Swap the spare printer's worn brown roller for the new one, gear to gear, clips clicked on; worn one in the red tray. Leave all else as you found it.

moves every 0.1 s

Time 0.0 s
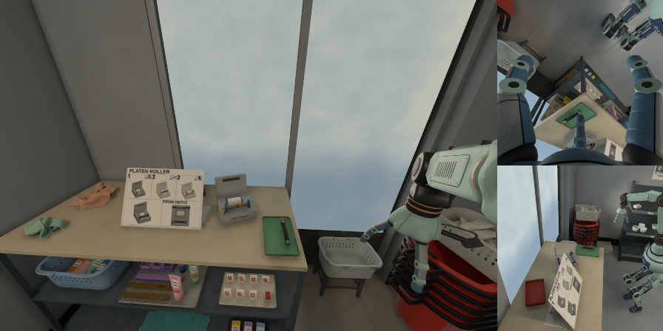C523 R600602332500600500403500476142t500418647i571541647m429541647e552520262

hold
R500498500
R500493500e500493500
R500485500e501485500
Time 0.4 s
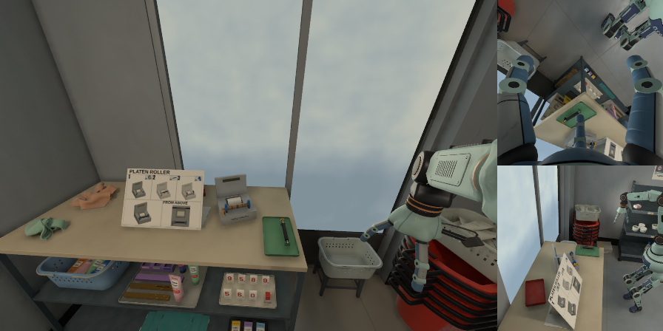C523 R600601332500600500403500476142t500418647i571541647m429541647e552521262

R500479501e501480499
R500475501e500479499
R500474501e500478499
R500476501e500478499
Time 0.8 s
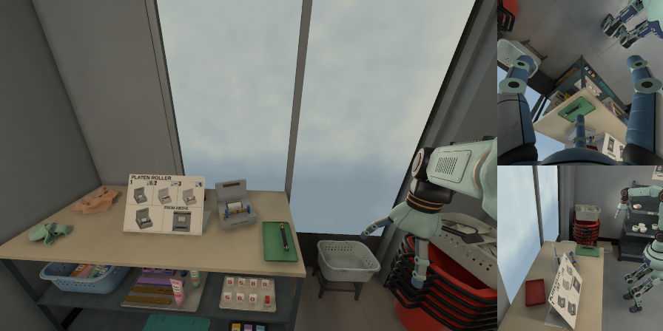C523 R600599333500600500403500476142t500418647i571541647m429541647e552521262

R500479501e500478499
R500480500e500477499
R500480500501500500500e501476499
R499480501e501476499
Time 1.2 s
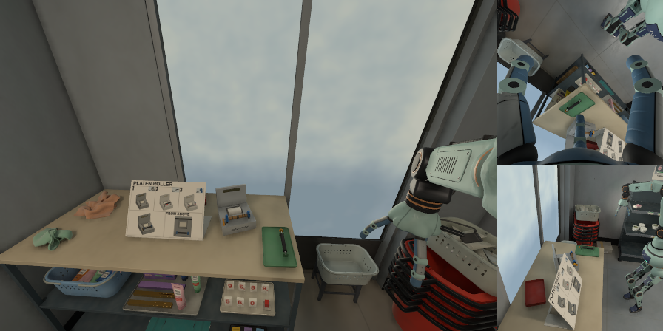C523 R600599333500600501403500476142t500418647i571541647m429541647e552521263

R499480501e502476500
R500480500e502476501
R500482500e502476501
R500487499e503477501
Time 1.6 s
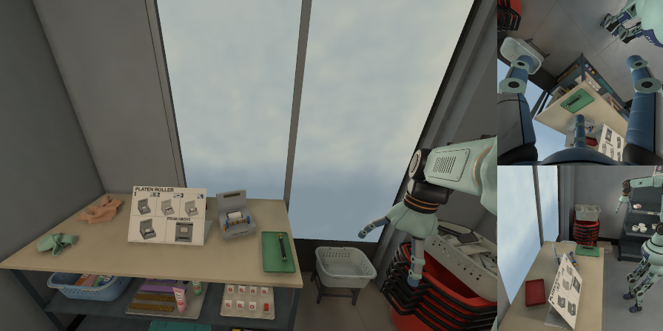C523 R600601334500600501403500476142t500418647i571541647m429541647e553520263

R501494499499500500500e503485502
R501500499
hold
hold
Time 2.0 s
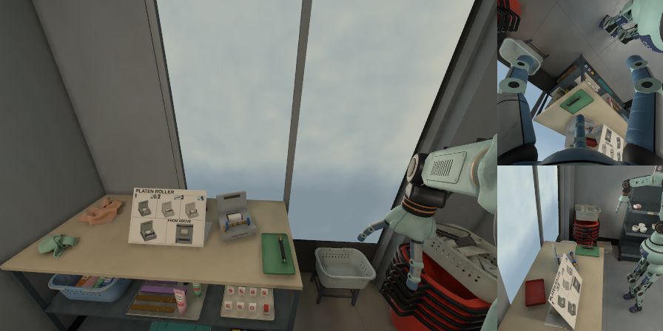C523 R600603334500600500403500476142t500418647i571541647m429541647e553518264

hold
hold
hold
B502502499
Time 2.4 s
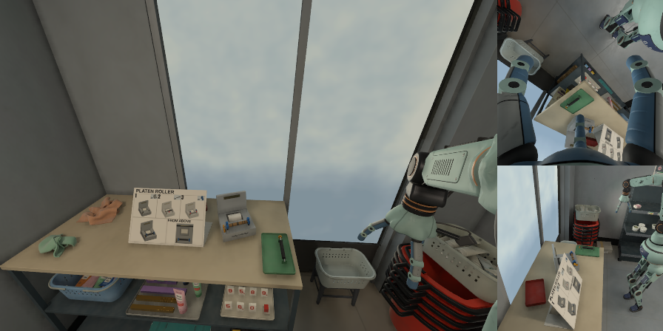C523 R600603334500600500403500476142t500418647i571541647m429541647e553518264

B503505498
B504508498
B505510497
B507512496
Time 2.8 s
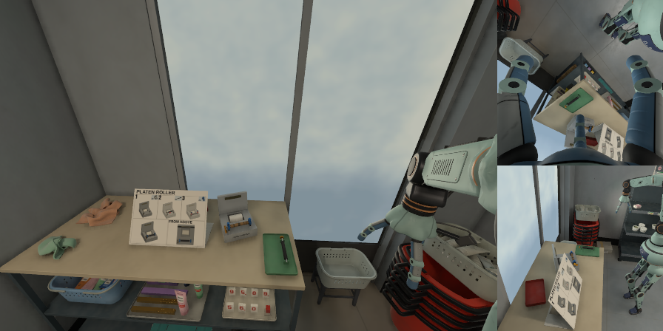C523 R600602334500600500403500476142t500418647i571541647m429541647e554518264

B508514495
B509517494
B511519494
B512521493
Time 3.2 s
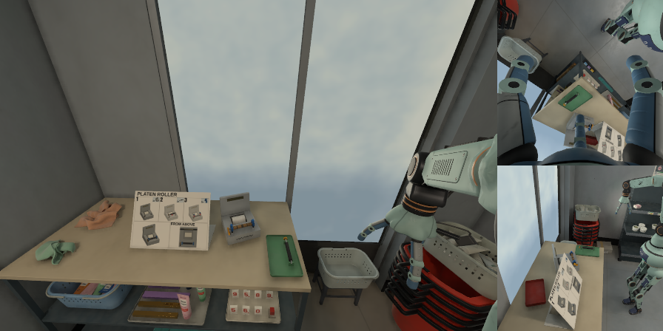C523 R600602334500600500403500476142t500418647i571541647m429541647e555518264

B513523492
B514525491
B516527491
B517529491
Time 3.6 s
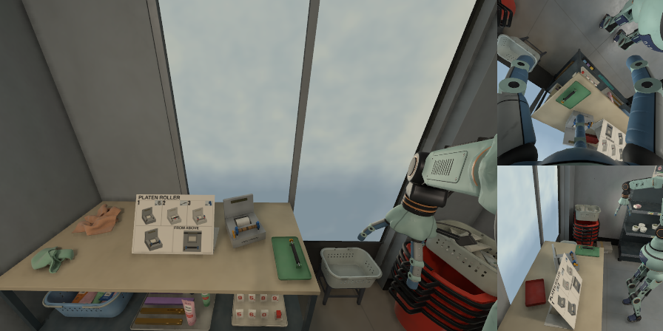C523 R600602334500600500403500476142t500418647i571541647m429541647e555518264

B517531490
B518532489
B519534488
B520535488
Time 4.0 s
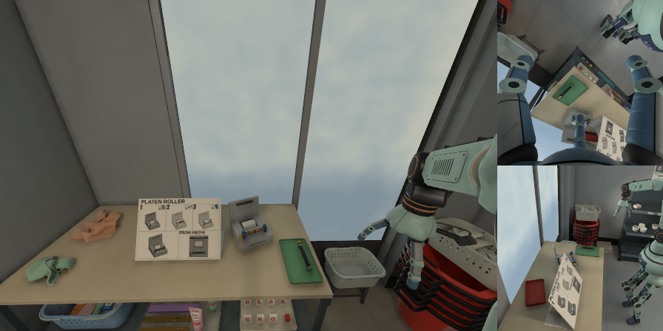C523 R600602334500600500403500476142t500418647i571541647m429541647e553518264

B520535488
B521536488
B522538488
B522538487
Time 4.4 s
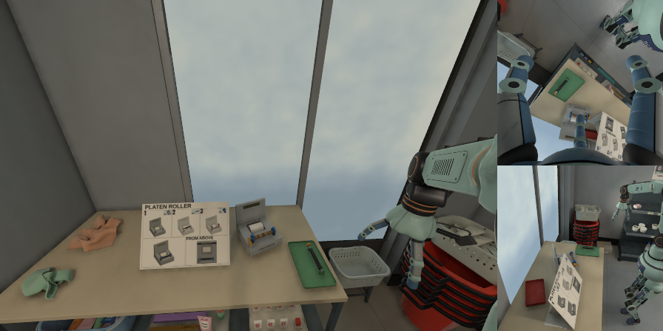C523 R600602334500600500403500476142t500418647i571541647m429541647e556518263

B522539487
B522539487
B523540487
B523540486
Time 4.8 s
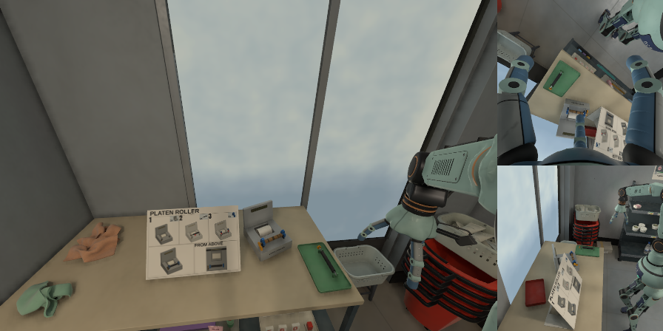C523 R600602334500600500403500476142t500418647i571541647m429541647e553518264

B523539487
B523540487
R500500500 B522539487
B522538487
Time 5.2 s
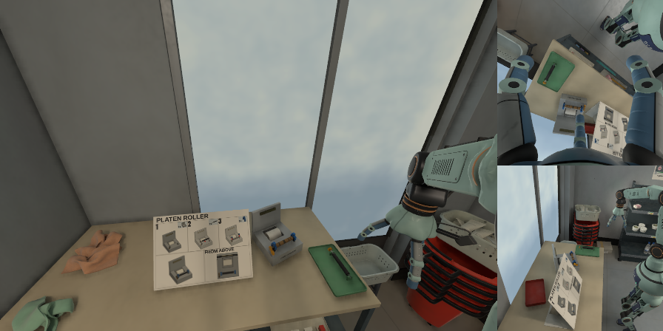C523 R600602334500600500403500476142t500418647i571541647m429541647e553518264

B522538487
B521537487
B520536488
B520535488
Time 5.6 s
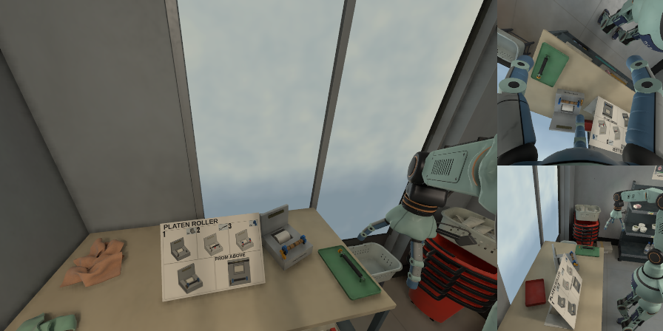C523 R600602334500600500403500476142t500418647i571541647m429541647e555518263

B519534489
B518532489
B518531490
B517529490
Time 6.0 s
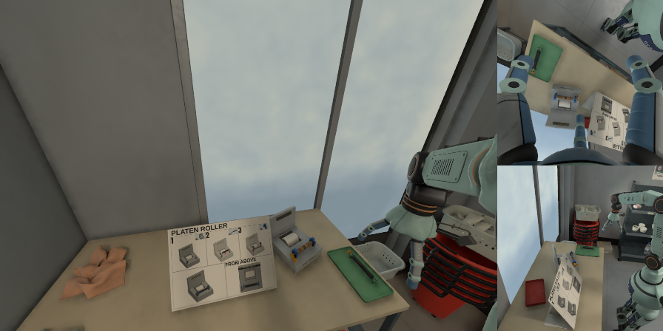C523 R600602334500600500403500476142t500418647i571541647m429541647e555518263

B516527491
B514525492
B513524492
B512522492
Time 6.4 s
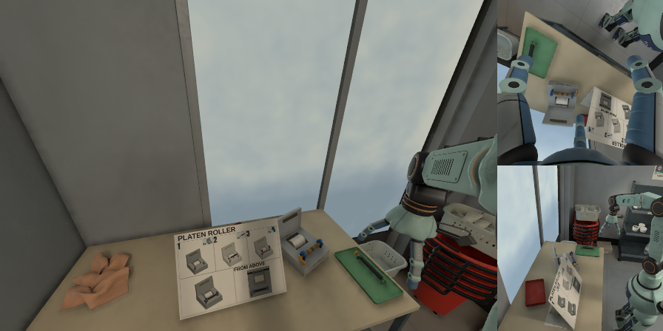C523 R600602334500600500403500476142t500418647i571541647m429541647e555518263

B511519493
B510517494
B508515495
B507512496
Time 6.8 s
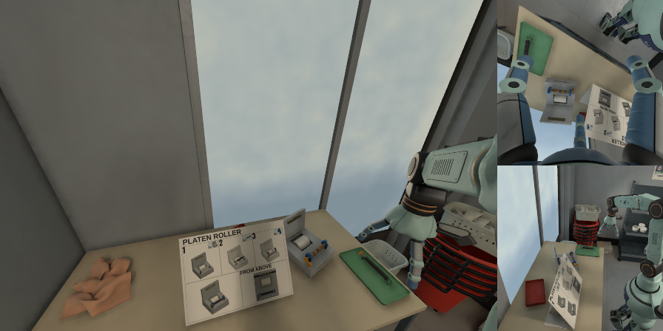C523 R600602334500600500403500476142t500418647i571541647m429541647e554518263

B506510497
B504508498
B503505498
B501502499
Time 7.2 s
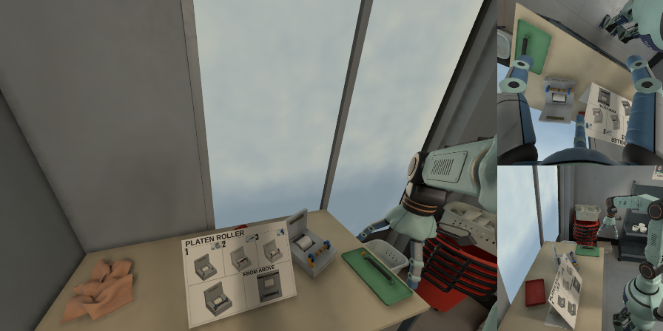C523 R600602334500600500403500476142t500418647i571541647m429541647e554518264

hold
hold
hold
hold
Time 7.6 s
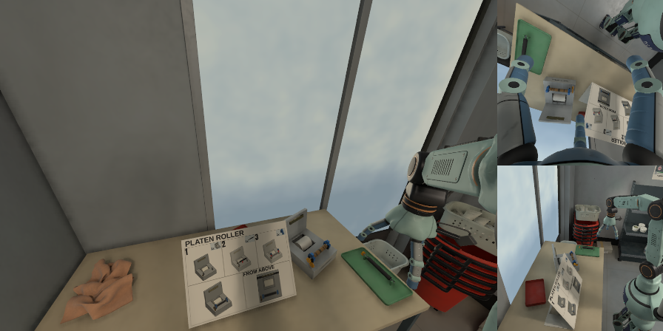C523 R600602334500600500403500476142t500418647i571541647m429541647e553518264

R499505509500505500500t500505500i495497500m505497500
R499511519500510500500t500512500i490494500m510494500
R499519533500517500500i490494500m510494500
R498525543500523500500t500510499i491495499m509495499
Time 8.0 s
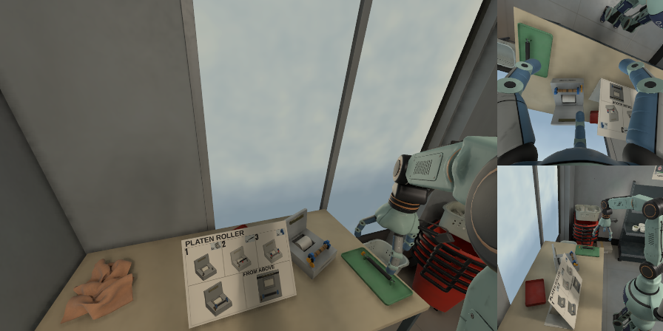C523 R599608344500600500400500496125t500429647i561535647m439535647e557520271

R498528548500526500500t500506500i491495500m509495500
R498529551501527500500t500505500i490495500m510495500
R498529551501527500500t500505500i490494500m510494500
R497529550501527500500t500507500i490494500m510494500
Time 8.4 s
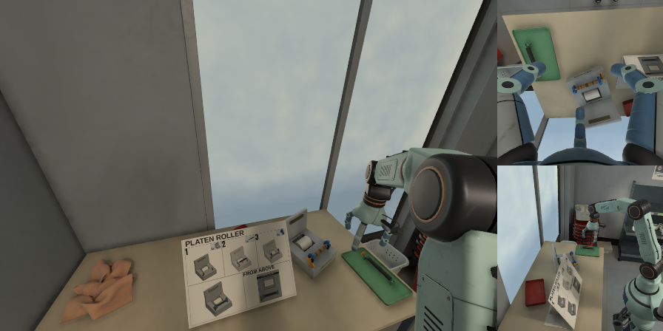C523 R599621366500600499407500536103t500437647i550529647m450529647e563529290

R497530550501527500500t500508500i490494500m510494500
R498531549501525500500t500508500i490494500m510494500
R498535547501523500500t500508500i490494500m510494500
R498539544501520499500t500508500i490494500m510494500
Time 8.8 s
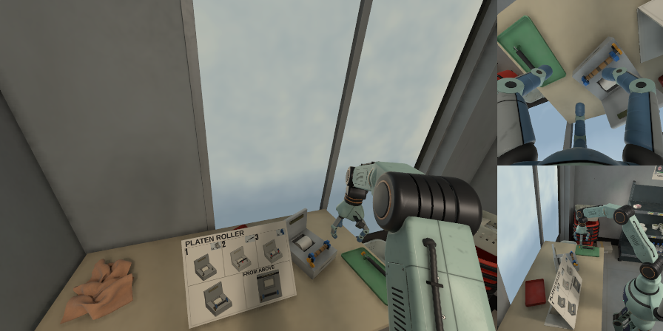C523 R598635387500600499426501567079t500446647i538522647m462522647e568543309

R498542540501516499500t500509500i489494500m511494500
R499543536502513500500t500510500i489494500m511494500
R499540529502510500500t500512500i489494500m511494500
R499534522501507500500t500512500i495497500m505497500
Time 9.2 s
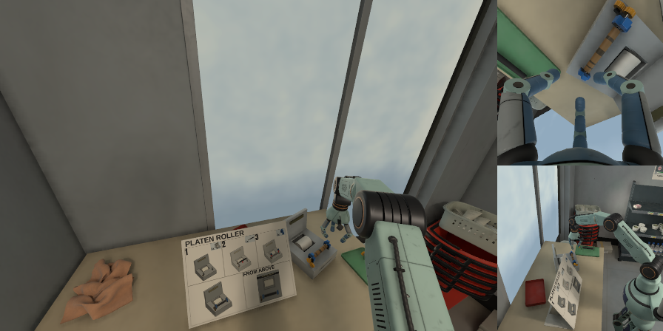C523 R597653401500600499439501580052t500459647i526515647m474515647e570561323

R500524515501505500500t500512500i496498500m504498500
R500515510t500512500
R500507504501501500500t500505498i491495497m509495497
R500503501t500504500i499499500m501499500
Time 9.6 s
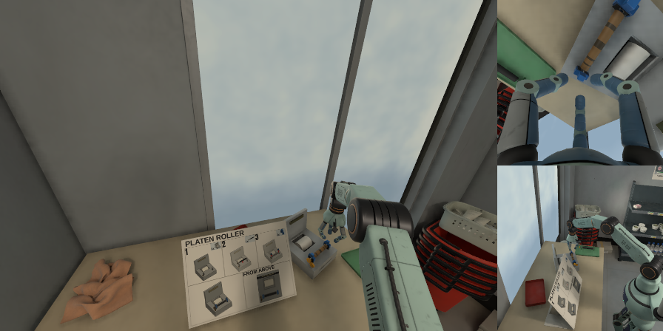C523 R597659405500600500442500582036t500471646i521512646m479512646e571569327

Rt500505499i493496498m507496498
Rt500511497i490494495m510494495
R500500500t500501501i503502501m497502501
Rt500498501
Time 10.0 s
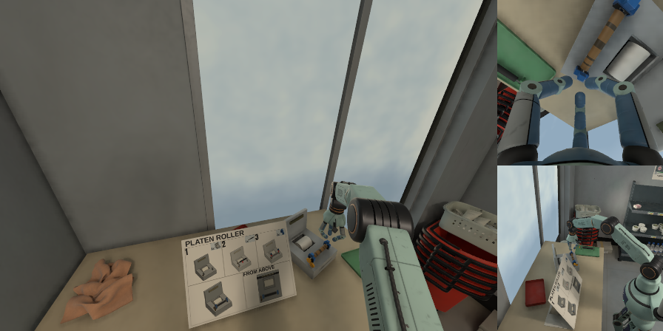C523 R597659405500600500442500582026t500477645i517510644m483510644e571569327

Rt500495502
Ri504502501m496502501
R500501500
R499505501
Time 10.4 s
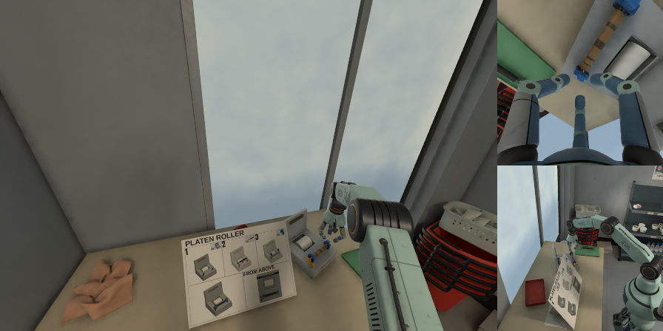C523 R597659405500600500442500582038t500473646i523513647m477513647e571569327

R498510501
R498512501
R499513500
R499512500
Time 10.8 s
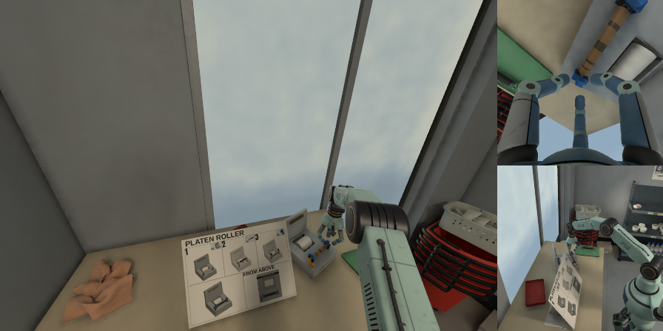C523 R597665406500600500442500582038t500473646i523513647m477513647e571571328

R500509500
R500505500
hold
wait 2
Rt500512500i490494500m510494500
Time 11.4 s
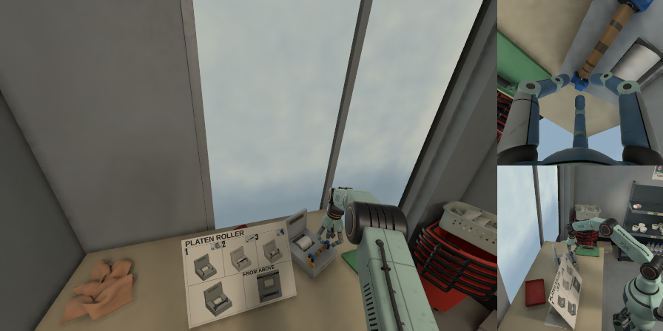C523 R597667406500600500442500582038t500473646i523513647m477513647e571572329

hold
Rt500512500i489494500m511494500
Rt500502499i496498498m504498498
Rt500507497i491495495m509495495
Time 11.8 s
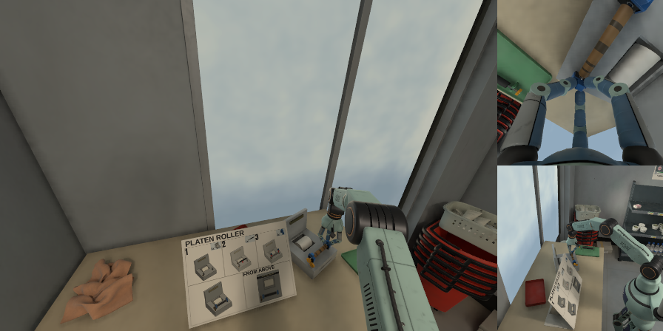C523 R597667406500600500442500582015t500485646i513508646m487508646e571572329

Rt500512494i485491491m515491491
Rt500515493i482490489m518489489
hold
Rm517491490
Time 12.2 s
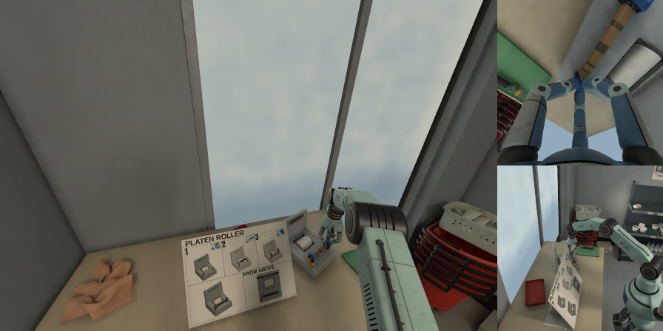C523 R597667406500600500442500582009t500488645i511506645m489506645e571572329

hold
R500498500
Rm517492490
R500497500
R500496500
R500493500
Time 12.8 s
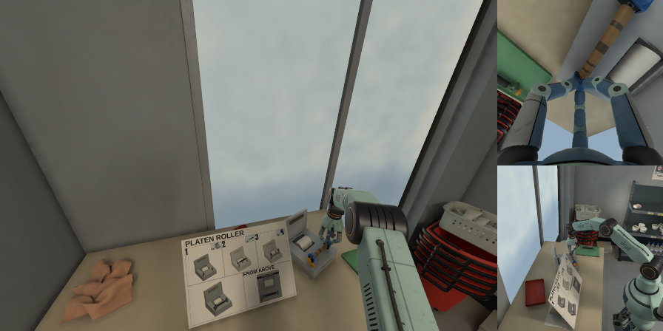C523 R597666406500600500442500582009t500488645i511506645m489506645e571572329

R499492500
R500490499
R501485497
R508490488
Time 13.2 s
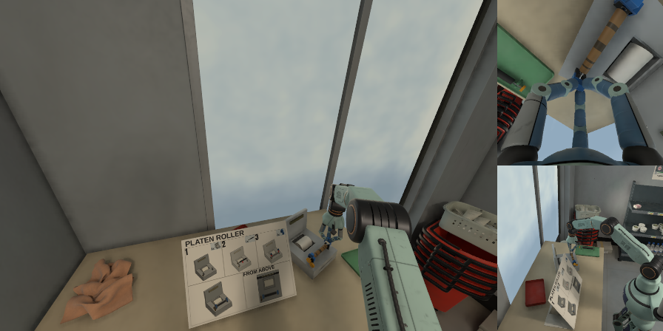C523 R597661405500600500442500582009t500488645i511506645m489506645e571569327

R517505475
R523519466
R524528464
R521531469i483492490
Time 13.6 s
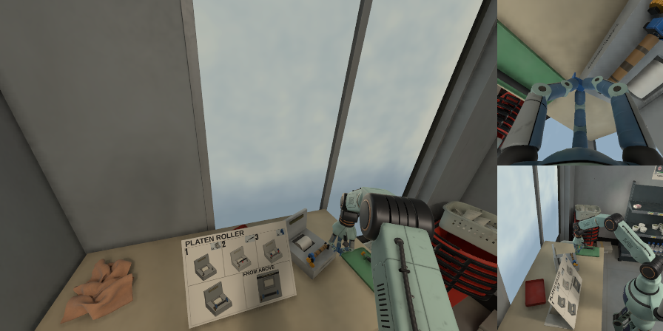C523 R605668392500600500442500582009t500488645i511506645m489506645e575563322

R515529477
R509524485
R505517493
R502510497
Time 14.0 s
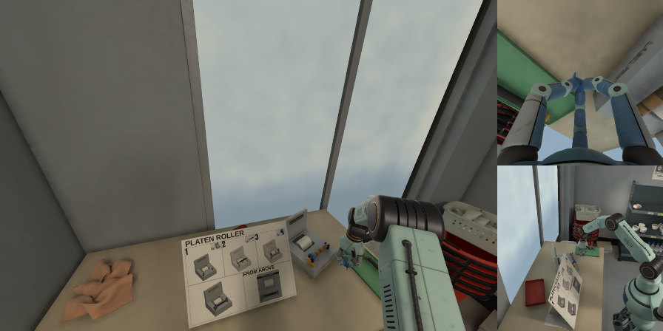C523 R610678385500600500442500582009t500488645i511506645m489506645e579564322

R500505499
R500502500
hold
hold
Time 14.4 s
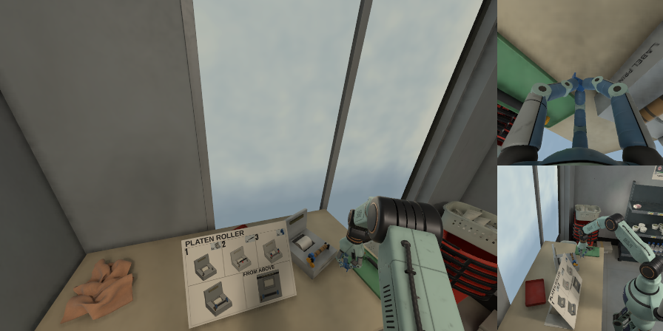C523 R610680385500600500442500582009t500488645i511506645m489506645e579565322

hold
R500504500500501500500t500509495i486495493m514494492
R500508500499501499500t500507497i489497495m512496494
R500509500t500505497i490498496m510497495
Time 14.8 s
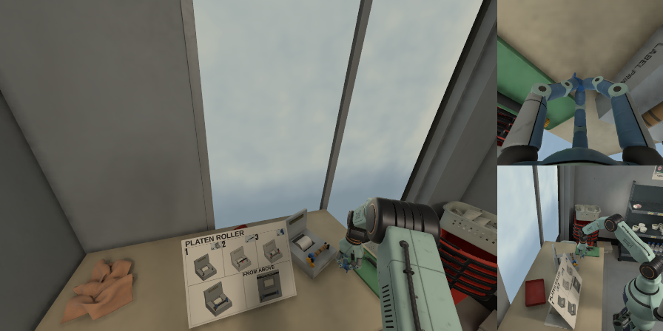C523 R610682385501600499443501582010t500488645i512507645m489507645e579566323

R500508500t500504498i492498496m508497496
R500505500t500503499i492498497m508497497
Ri493498497m507498497
Rt500502499i494499498
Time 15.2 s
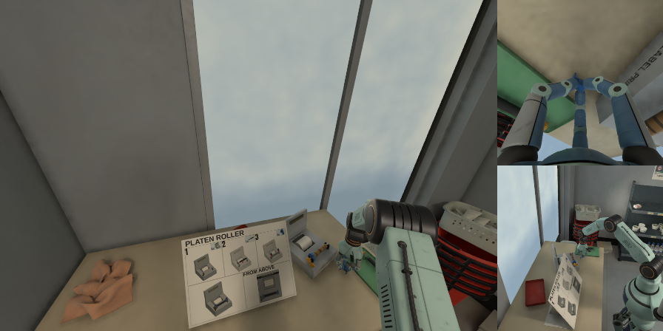C523 R610684385501600499443501582011t500488646i512507646m488507646e580568324

Rm507498497
Rt500501499i495499498m505499498
R500500500t500501500i498500499m502500499
R500499500t500499500i501500500m499501500
R500497500t500497500i503502500m497502500
R500494500t500495500i504502500m496502500
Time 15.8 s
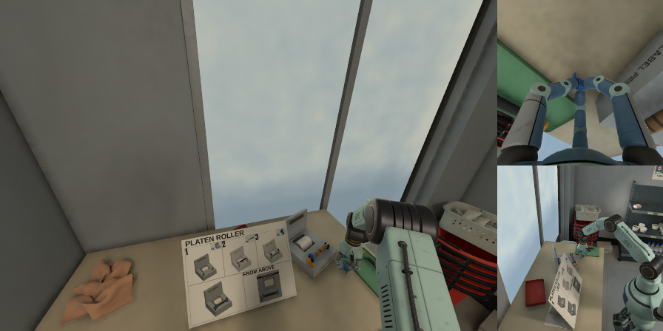C523 R610683385501600499443501582013t500487646i513508646m487508646e580567323

R498488500t500487500i511507500m489506500
R494483500t500489501i509505501m491505501
R481478501
R467474503
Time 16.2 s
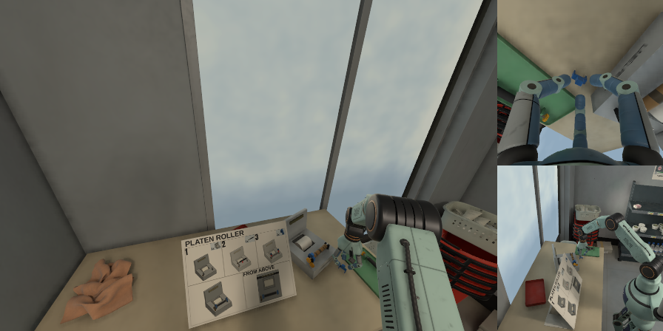C523 R606676385501600499443501582036t500474646i522513647m477513647e576562321

R457473504t500499500
R454474503500500501500t500499500
R454476503
R455478503
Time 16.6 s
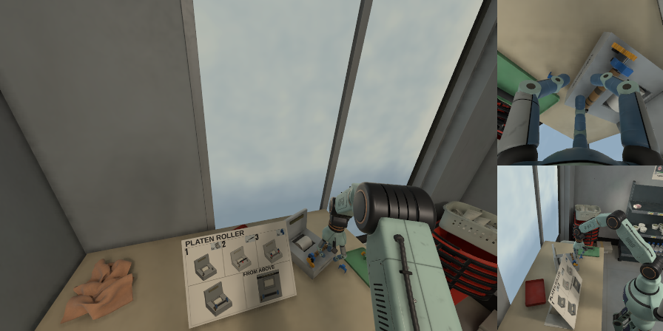C523 R587665386501600500443501582038t500473647i523514647m477514647e565553318

R460482503
R468487502
R478494502500499501500
R487499501
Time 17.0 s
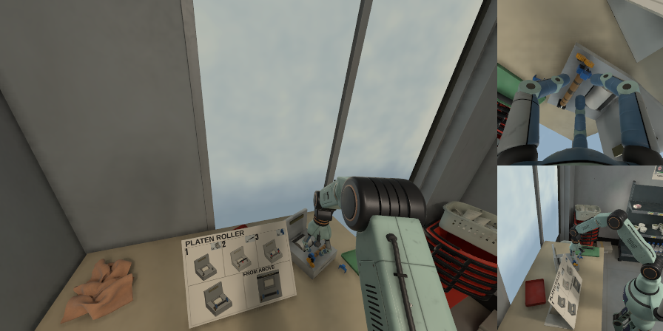C523 R573659388501600500443500582038t500473647i523514647m477514647e558549317

R495502501
R499502500
R500502500
hold
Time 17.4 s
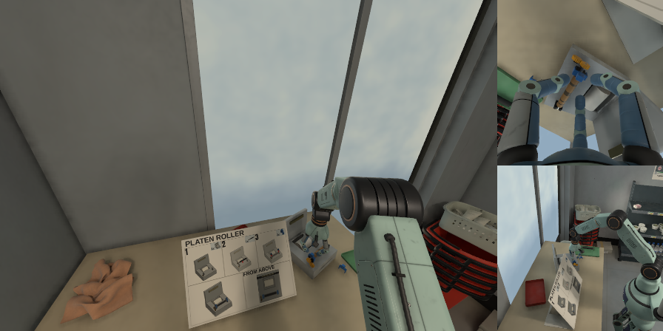C523 R571660388500600500442500582038t500473647i523514647m477514647e558549317

R500500500
hold
hold
R500505500
R500510500
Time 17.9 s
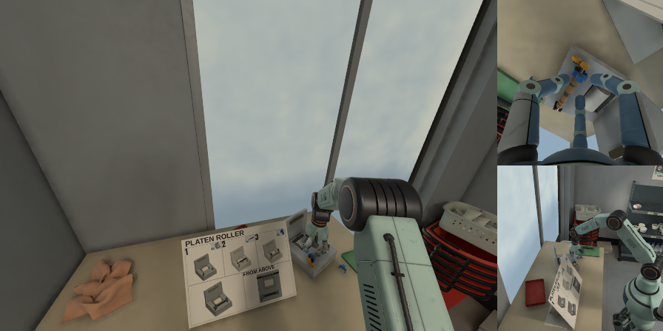C523 R571661388500600500442500582038t500473647i523514647m477514647e558549317

R500512500
R500512500
R500511500501501500500
R500508500
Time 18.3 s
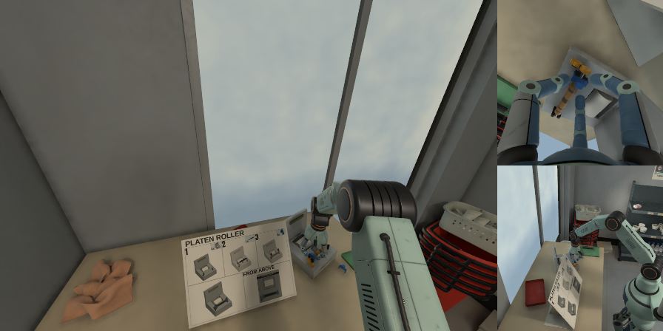C523 R571665388500600500443500582038t500473647i523514647m477514647e558552319

R500505500
hold
R500500500
hold
Rt500506500i495497500m506497500
Rt500512500i489494500m511494500
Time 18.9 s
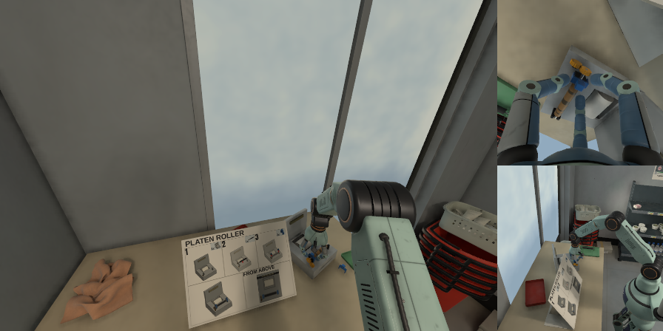C523 R571667388500600501443500582036t500474647i523513647m477513647e558552319

Rt500512500i489493500m511493500
Rt500505500i496498499m504498499
Rt500505497i493495496m508495496
Rt500504500i496498500m504498500
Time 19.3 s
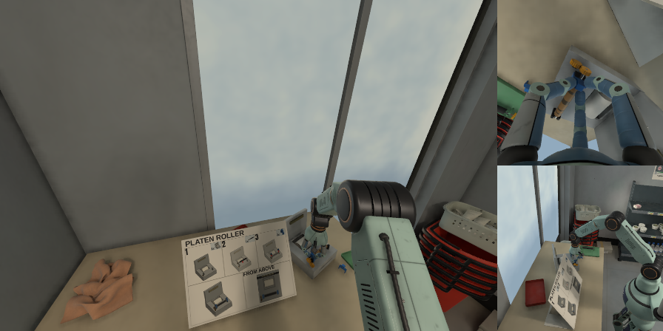C523 R571667388500600501443500582015t500485646i513508646m487508646e558552319

Rt500505498i493496497m507496497
Rt500510496i487493493m513493493
Rt500514492i482490488m518489488
Rt500512493i483491489m517491489
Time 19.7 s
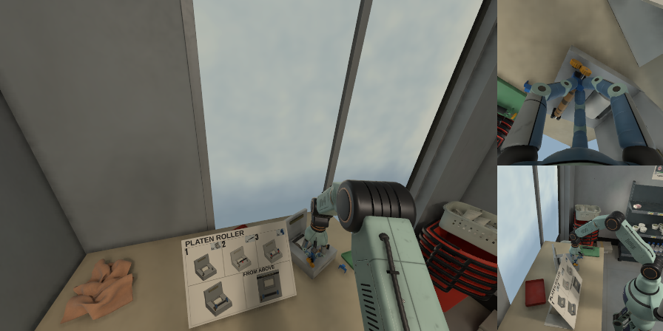C523 R571667388500600500443500582010t500487646i511506646m489506646e558552319

R500499500
R500498500t500512493i483491489m517491489
R500497500m518491489
R500496500
R500495500
R500492500
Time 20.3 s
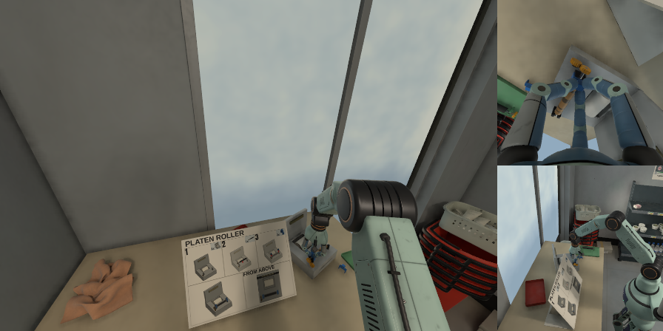C523 R571666388500600501443499582009t500488645i511506645m489506646e558552319

R500492500
R502487499
R505485495
R516497484
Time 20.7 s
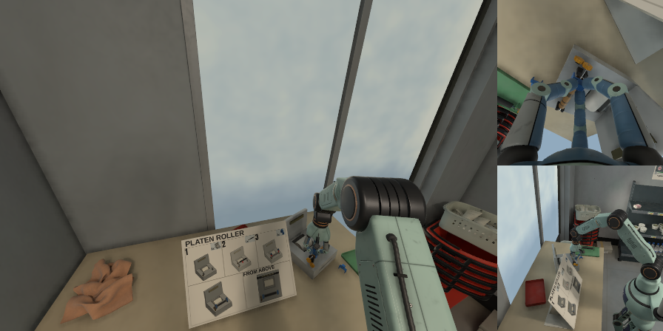C523 R573660386500600501443499582009t500488645i511506645m489506646e558549316

R528513474
R533525471
R530530472t500512494i482492489
R524530477
